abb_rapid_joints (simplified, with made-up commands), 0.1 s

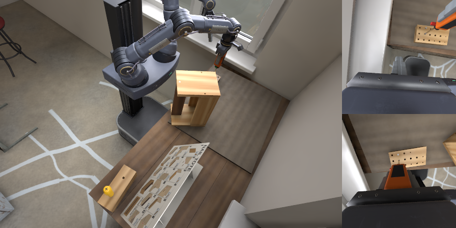R joints -54 68 3 52 -15 77 61, 396 261 203, 0 0 -100, 0 -100 0, 42. L joints 33 -20 -9 135 -8 36 -36, 255 384 213, 34 2 -94, 8 -100 0, 0. Torso joints 590. Base. Camera 647 -676 970, -26 47 -84, 79 61 9
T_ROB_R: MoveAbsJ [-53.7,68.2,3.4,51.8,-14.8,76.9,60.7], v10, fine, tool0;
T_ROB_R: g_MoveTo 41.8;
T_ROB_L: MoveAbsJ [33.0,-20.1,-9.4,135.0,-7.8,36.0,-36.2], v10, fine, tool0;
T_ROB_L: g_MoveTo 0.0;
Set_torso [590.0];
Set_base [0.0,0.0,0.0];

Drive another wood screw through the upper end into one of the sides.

T_ROB_R: MoveAbsJ [-53.6,68.4,3.4,51.8,-14.8,77.0,60.7], v20, fine, tool0;
T_ROB_R: g_MoveTo 32.1;
T_ROB_L: MoveAbsJ [33.0,-20.2,-9.4,135.0,-7.8,36.1,-36.2], v10, fine, tool0;
Set_base [0.1,0.0,0.0];
